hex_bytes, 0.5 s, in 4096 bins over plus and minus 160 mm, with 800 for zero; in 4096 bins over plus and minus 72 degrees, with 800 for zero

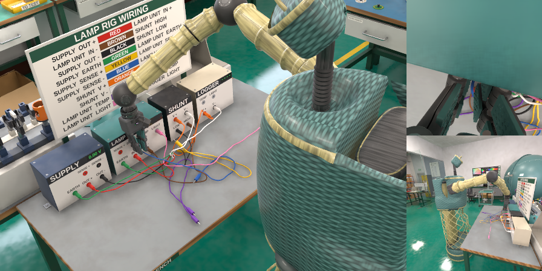R -339 1170 1434, 9 99 -8, 73 -1 68, 13. Base. Camera 2064, -5 62 78, 100 8 0

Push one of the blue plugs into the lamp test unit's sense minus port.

8817FB7F4800800800FED800800800
